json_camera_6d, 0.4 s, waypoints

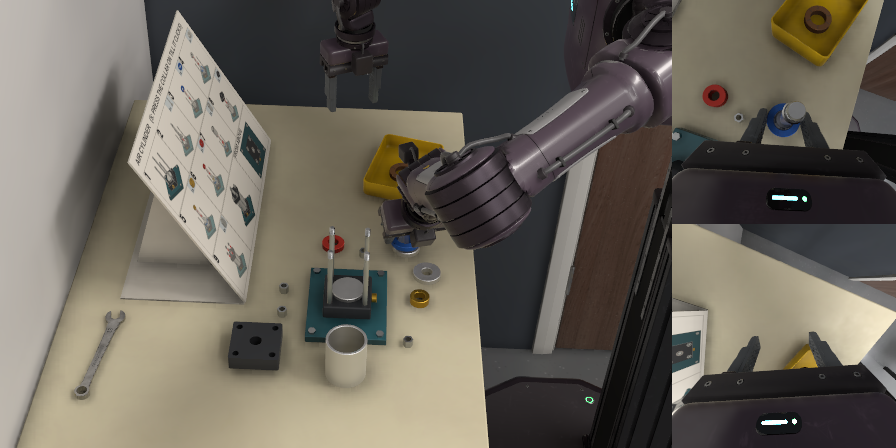R 30 -223 1897, -2 76 65, 92 -23 31, 70. L 112 15 1696, -13 30 95, 98 -13 18, 48. Base. Camera 1995, 2 -76 -65
{"right": {"position": [0.030, -0.223, 1.897], "rotation": [-0.384, -0.604, 0.698, 0.923, -0.235, 0.305], "gripper": 0.070}, "left": {"position": [0.112, 0.015, 1.696], "rotation": [-0.178, -0.946, 0.272, 0.975, -0.134, 0.175], "gripper": 0.048}, "base": [0.000, 0.000, 0.000]}

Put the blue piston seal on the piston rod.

{"right": {"position": [0.028, -0.223, 1.898], "rotation": [-0.385, -0.604, 0.698, 0.923, -0.236, 0.304], "gripper": 0.070}, "left": {"position": [0.112, 0.024, 1.702], "rotation": [-0.177, -0.943, 0.281, 0.975, -0.130, 0.178], "gripper": 0.061}, "base": [0.000, 0.000, 0.000]}
